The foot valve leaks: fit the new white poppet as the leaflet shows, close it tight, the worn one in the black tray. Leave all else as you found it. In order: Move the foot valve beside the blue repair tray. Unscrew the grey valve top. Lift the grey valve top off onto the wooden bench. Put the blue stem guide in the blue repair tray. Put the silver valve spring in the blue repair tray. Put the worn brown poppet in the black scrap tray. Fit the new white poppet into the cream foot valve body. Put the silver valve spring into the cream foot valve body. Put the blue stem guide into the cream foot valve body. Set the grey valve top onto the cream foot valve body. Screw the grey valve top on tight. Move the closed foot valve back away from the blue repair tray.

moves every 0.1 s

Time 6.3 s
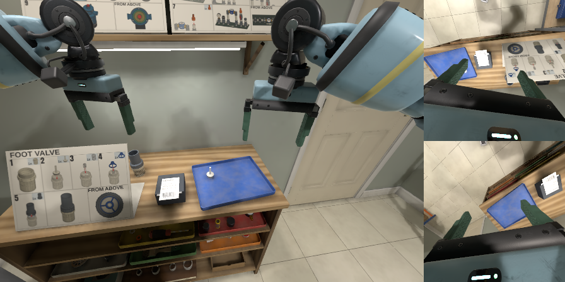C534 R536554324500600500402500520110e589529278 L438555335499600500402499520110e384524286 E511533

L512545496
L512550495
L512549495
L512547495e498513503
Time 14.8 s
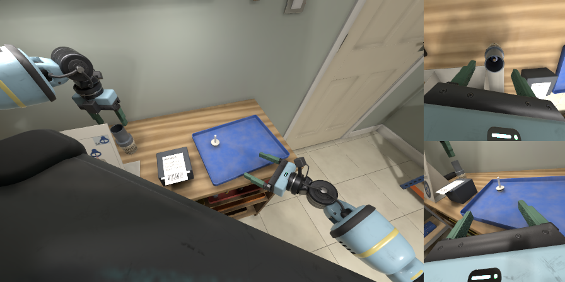C552 R538629320424524561563500578100e611602217 L412609349500600500600500494076e367545286 E523552

L501523499
L500526500501500500493
L500526500
L500523500
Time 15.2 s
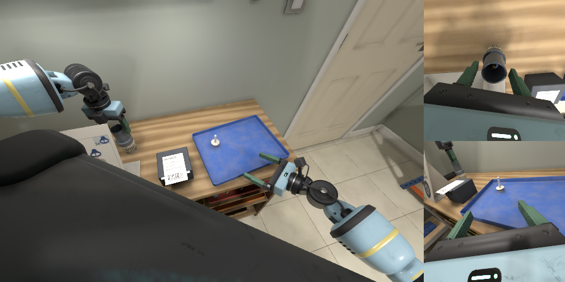C552 R538629320424524561563500578100e611602217 L412619349500600501600500494067e368546287 E523552

L500517501
L500512500
L500506500
hold
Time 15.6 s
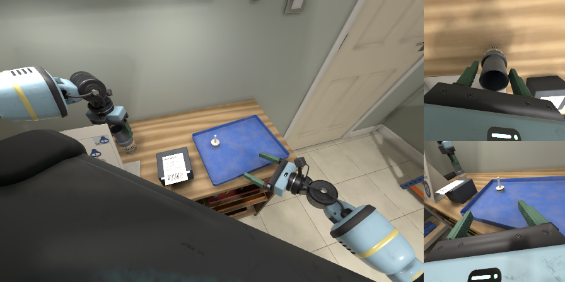C552 R538629320424524561563500578100e611602217 L412624349500600501600500494067e369546288 E523552

hold
L500500500500500500471
hold
hold
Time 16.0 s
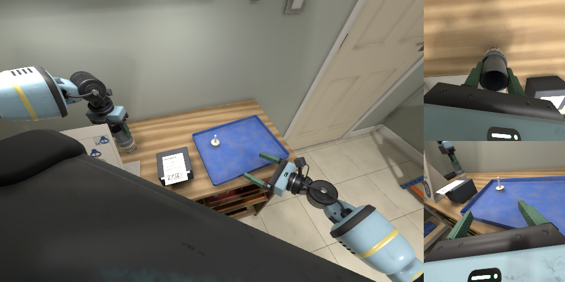C552 R538629320424524561563500578100e611602217 L412624349500600501600500494049e369546288 E523552

hold
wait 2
L500490499
L501480499
L505471500500502500500
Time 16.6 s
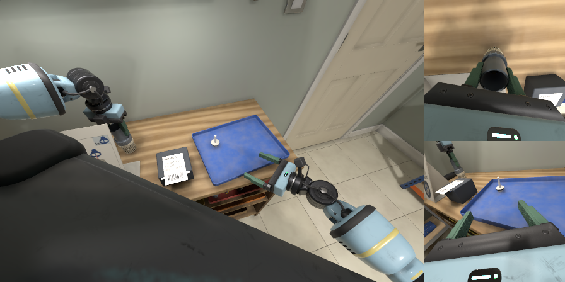C552 R538629320424524561563500578100e611602217 L412620349500600501600500494048e368546287 E523552

L511469499500505500500
L525472496500512500500
L538479494499519501500
L547484493499523501500
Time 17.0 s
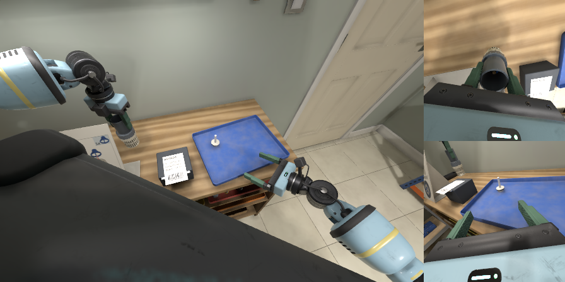C552 R538629320424524561563500578100e611602217 L420609348499600501598501481048e370544291 E523552

L550485493500524500500
L550486492500525499500e519490524
L550485492500525499500
L550485492500524500500
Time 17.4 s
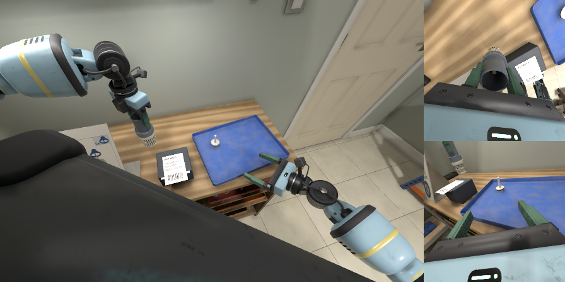C552 R538629320424524561563500578100e611602217 L444602344499600500582501443048e379540301 E523552

L550486492500524500500
L551488492500524500500
L551490492500525500500e536489526
L551496492500525500500e540490525
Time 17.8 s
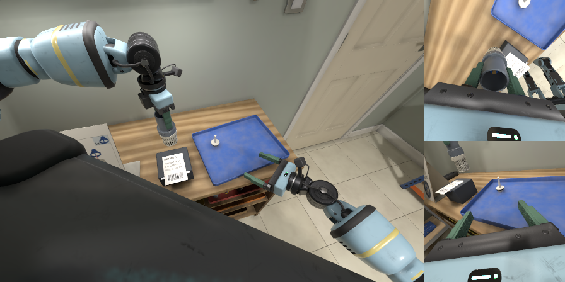C552 R538629320424524561563500578100e611602217 L463598341499600501560501420048e393536313 E523552

L551502492500525500500
L550508492499525500500
L551510493500525500500
L551513492500524500500
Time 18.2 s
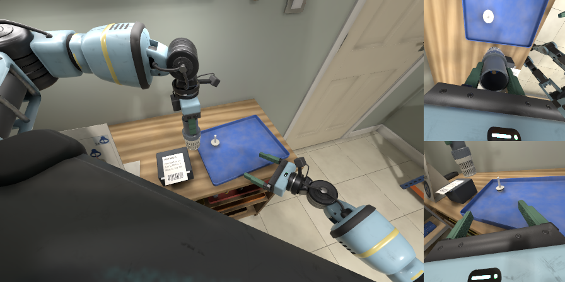C552 R538629320424524561563500578100e611602217 L488600336499600500522501402048e412536322 E523552

L550513492500524500500e547503513
L550512492500525499500e548503510
L550512492500524499500e548506507
L550513492500524500500e549509504
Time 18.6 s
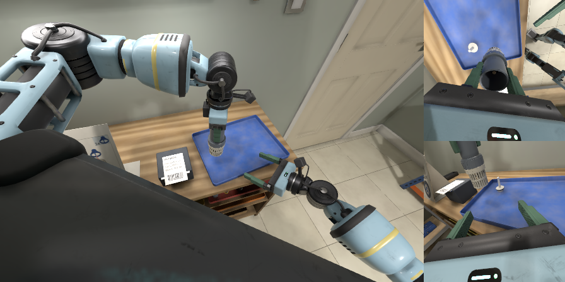C552 R538629320424524561563500578100e611602217 L509606333499600500485500401048e433538327 E523552

L548514493500523500500e547509501
L536520495500517500500
L522526497500511500500
L510525499
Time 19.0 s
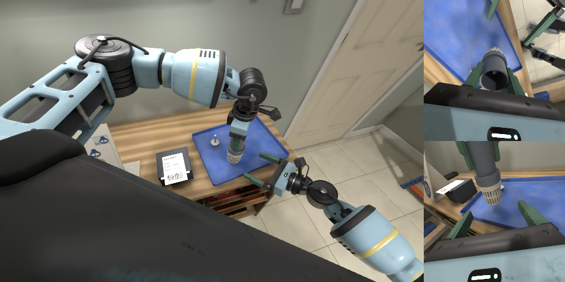C552 R538629320424524561563500578100e611602217 L525614330499600500460500408048e450543327 E523552

L502522500500502499500
L499516501
L499511500500500500500
L500505500
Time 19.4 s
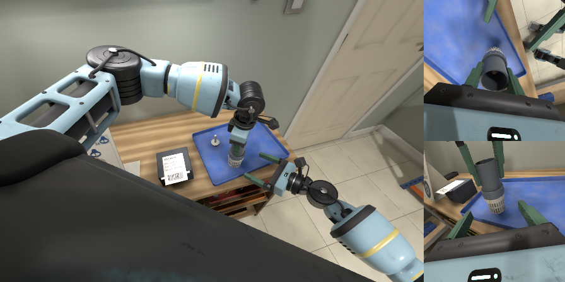C552 R538629320424524561563500578100e611602217 L526622330500600500458500409048e451548327 E523552

hold
hold
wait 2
R494503505
R487506510
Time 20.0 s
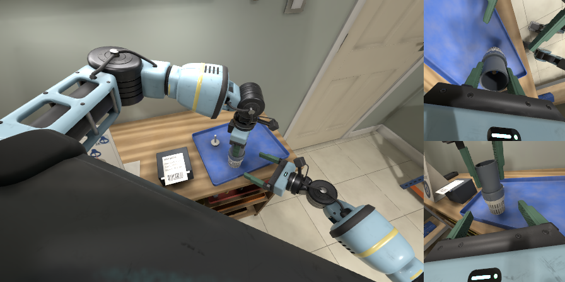C552 R537629321424524561563500578100e610603218 L526623330500600500458500409048e451548327 E523552

R480508516
R477509519500500500495
R478508518
R482507515500501499493
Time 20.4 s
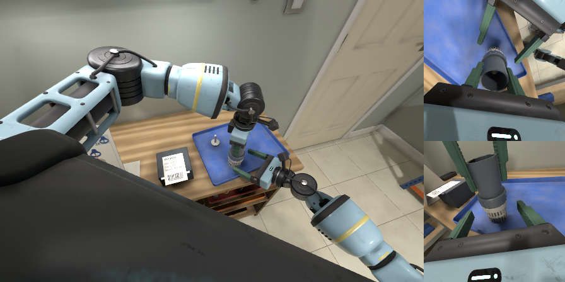C552 R528633328424524561563500578095e603606226 L526623330500600500458500409048e451548327 E523552

R485505513
R485504512500500500494
R486504510
R489503508
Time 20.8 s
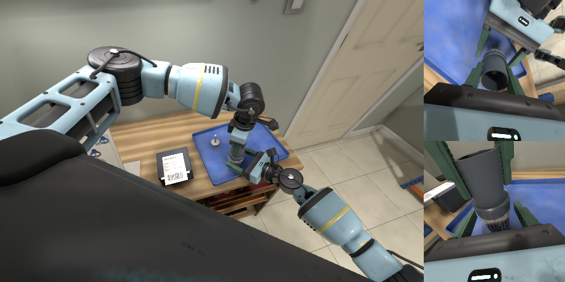C552 R522635333424524561563500578082e597607232 L526623330500600500458500409048e451548327 E523552

R494501505
hold
hold
R500500500500500500468
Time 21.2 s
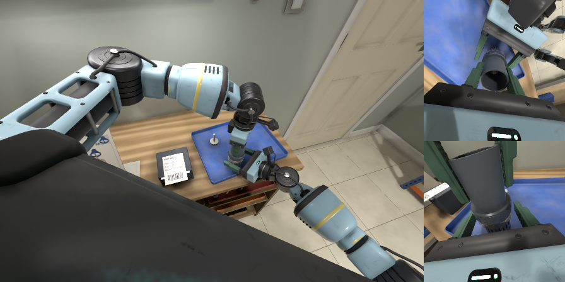C552 R520635335425524561563500578082e595607233 L526623330500600500458500409048e451548327 E523552

hold
hold
hold
hold
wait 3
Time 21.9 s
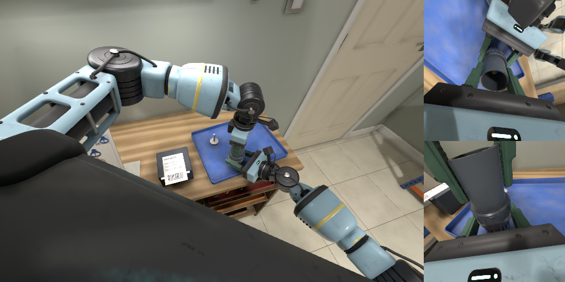C552 R521635335425524561563500578060e595607233 L526623330499600500458500409048e451548327 E523552

L500500500501486500500
L500500500501472500500
L500499501501459500500
L500499501501450500500
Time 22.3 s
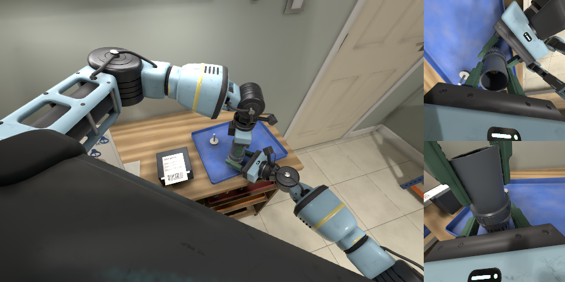C552 R520635335424524560562500578060e595607233 L526623330499600500493500400048e451548327 E523552

L500499500501447500500e500498500
L500500500501447500500
L500499500501448500500
L500499499501447500500
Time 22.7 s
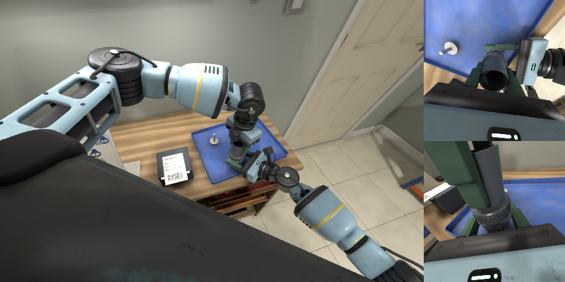C552 R520635335424524561563500578060e595607233 L526623330499600500558501419048e451548327 E523552

L500499499501446500500
L500500499501447500500e500499500
L500500499500448499500
L500499500500448499500
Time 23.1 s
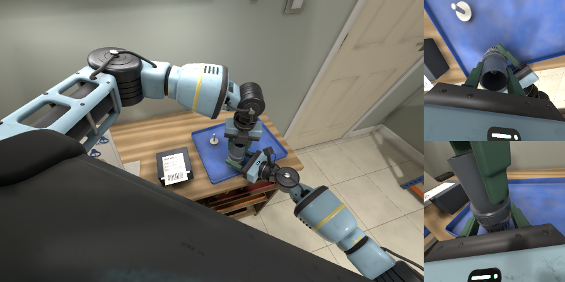C552 R520635334424524561563500578060e595607233 L526622330499600501600501494048e451548327 E523552

L500499499501447500500
L500499499501447500500
L500500499500447500500e500499500
L500499500500449499500
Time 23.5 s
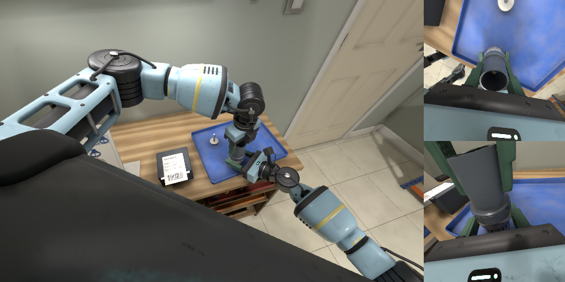C552 R520635334424524561563500578060e595607233 L525622330499600501581500559048e451549327 E523552

L501499500501458499500
L501500499500470500512
L500500499500484500500
hold
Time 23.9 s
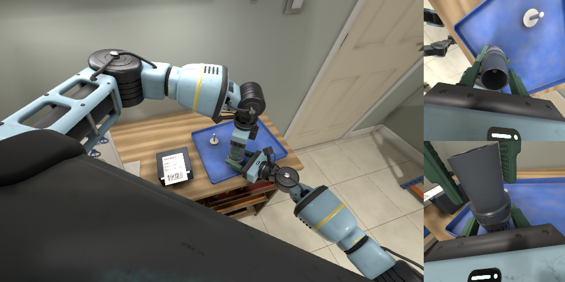C552 R520635335425524561563500578060e595607233 L526622330499600500536500593060e451549327 E523552

hold
L500500500500503500500
L500500500499515500500
L500500500499530500500
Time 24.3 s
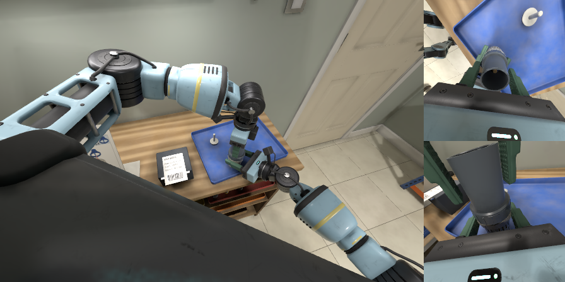C552 R520635335425524561563500578060e595607233 L526622330499600500544500590060e451549327 E523552

L500500500499544500500
L500500500499553500500e501497500
L500500500499557500500
L500500500500558500500
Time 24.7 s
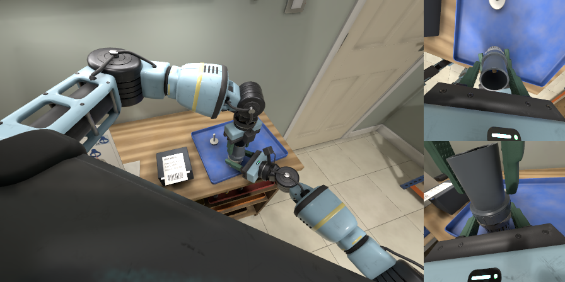C552 R520635335425524561563500578060e595607233 L526622330499600500593501536060e451548327 E523552

L500501500499557500500
L500500500499557500500
L500500500499557500500e501496500
L500500500500558500500
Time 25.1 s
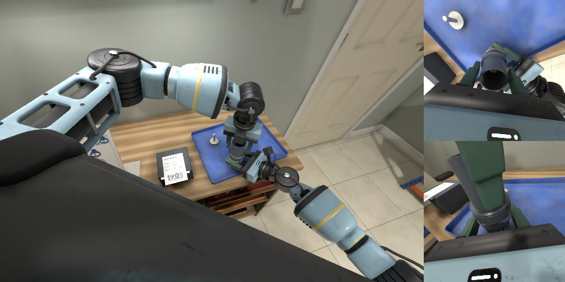C552 R520635335425524561563500578060e595607233 L526622330499600500588501453060e451548327 E523552

L500500500500558500500
L500500500499558500500
L500500500499558501500
L500500500499558501500
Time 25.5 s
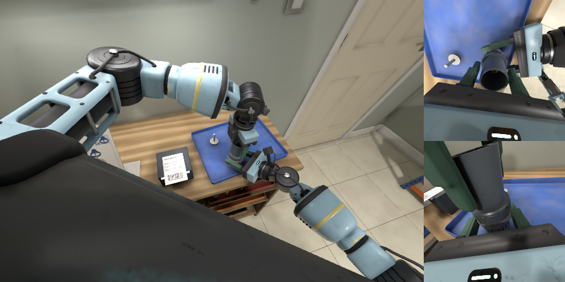C552 R520635335425524561563500578060e595607233 L526622330499600501522501403060e451548327 E523552

L500500500499558500500e501497500
L500500500499558500500
L500500500499558500500
L500500500499558500500
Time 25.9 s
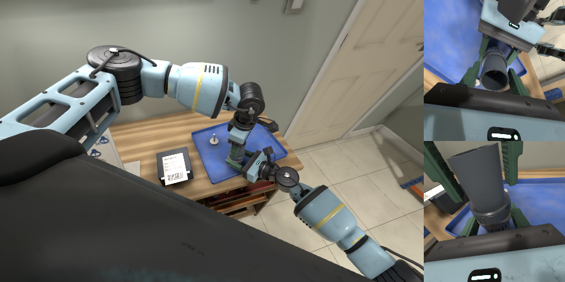C552 R520636335425524561563500578060e595607233 L526622330499600500440500420060e451548327 E523552

L500499500499557500500
L500500500499558500500
L500500500499558501500e501497500
L500500500500558501500
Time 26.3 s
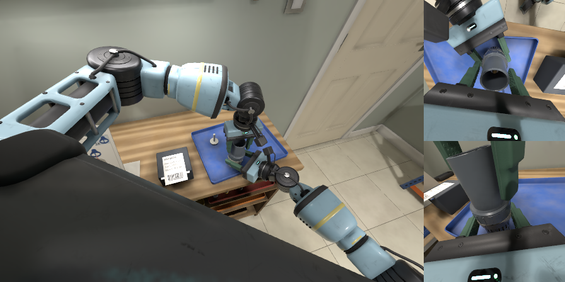C552 R520635335425524561563500578060e595607233 L526622330499600500400499493060e451547327 E523552

L500500500499558500500
L500500500499558500500
L500500500499558500500e500497500
L500500500499556500500
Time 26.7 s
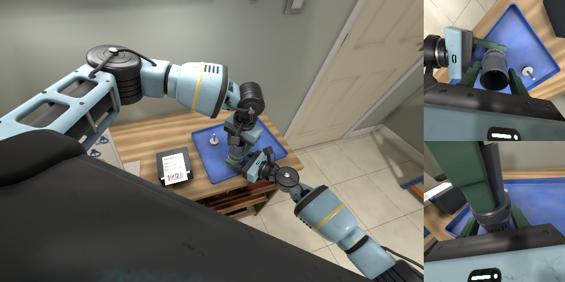C552 R520635335425525561563500578060e595607233 L526622330499600500430499571060e451547327 E523552

L500500500500546500500
L500500500500534501478
L500500500500518501500
L500500500500506500500
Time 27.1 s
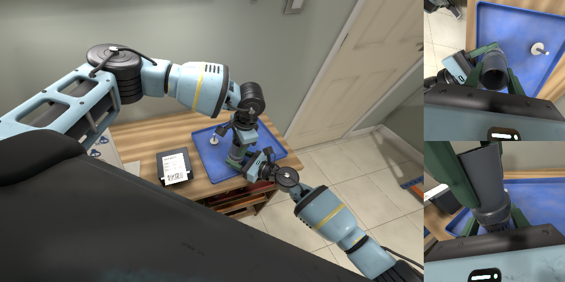C552 R520635335425524561563500578060e595607233 L526622330499600501474499597049e451547327 E523552

hold
hold
hold
L500500500500484500500
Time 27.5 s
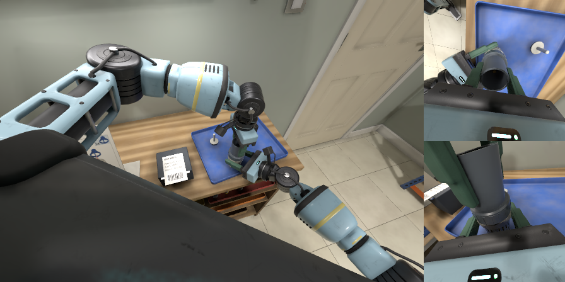C552 R520635335425525561563500578060e595607233 L526622330499600501472499596048e451547327 E523552

L500500500500468500500
L500500500500455500500
L500500499501447499500
L500500499501443499500e500498500
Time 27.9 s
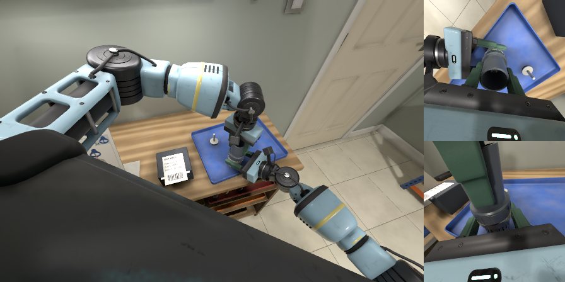C552 R520635334425524561563500578060e595607233 L526622330499600501417499555048e451547327 E523552

L500500499501443500500
L500499500501442500500
L500500500501442499500
L500500500501442499500
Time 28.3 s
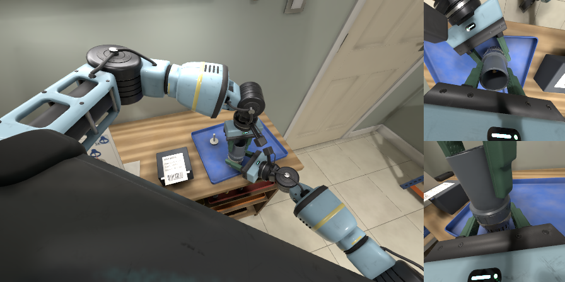C552 R520635335425524561563500578060e595607233 L526622330499600501404499473048e451547327 E523552

L500500500501443499500
L500500500501442499500e500498500
L500500500501442500500
L501499500501442500500
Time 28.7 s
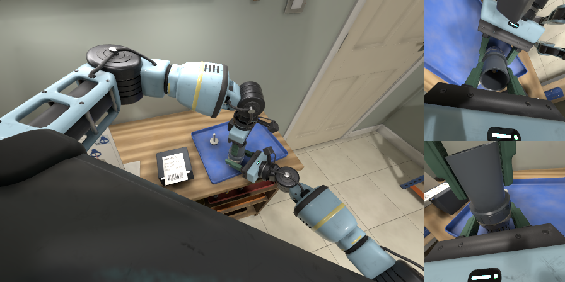C552 R521636335424524561563500578060e595607233 L526622330499600500457500409048e451547327 E523552

L500500499501443500500
L500500500501442499500
L500500500501442499500
L500500500501442500500
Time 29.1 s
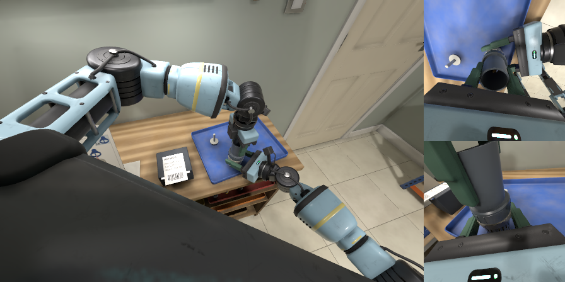C552 R521635335425524561563500578060e595607233 L526622330499600500541501409048e451548327 E523552

L500500500501443500500e501498500
L500500500501443500500
L500499500501442500500
L500500500501442500500
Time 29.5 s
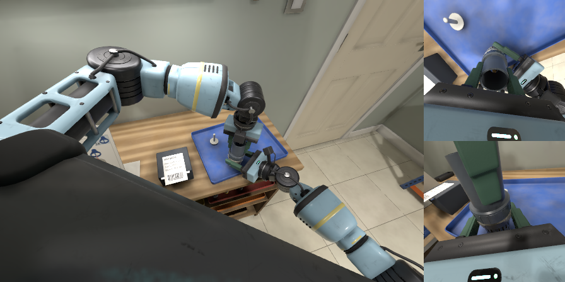C552 R520635335424524561563501578060e595607233 L526622330499600501596501471048e451548327 E523552

L500500500501442500500
L500500500501442500500
L500500500501443500500e500498500
L500500500501443499500
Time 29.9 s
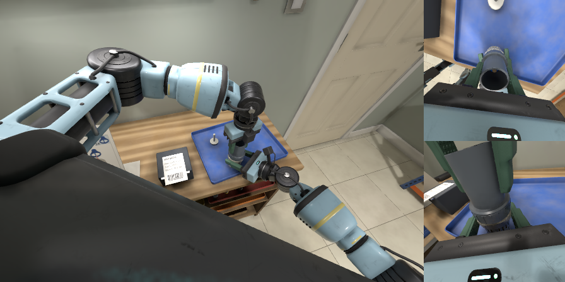C552 R520636335425524561563500578060e595607233 L526622330499600501590501544048e451548327 E523552

L500499500501444500500
L500500500500453500500
L500500500500466500512
L500500500500481500500
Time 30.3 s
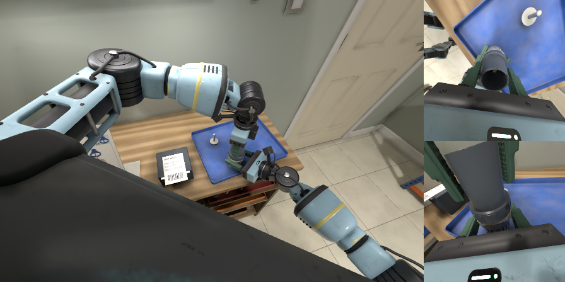C552 R520635335425525561563500578060e595607233 L526622330499600500538500593060e451549327 E523552

hold
hold
L500500500500503500500
L500500500500515500500
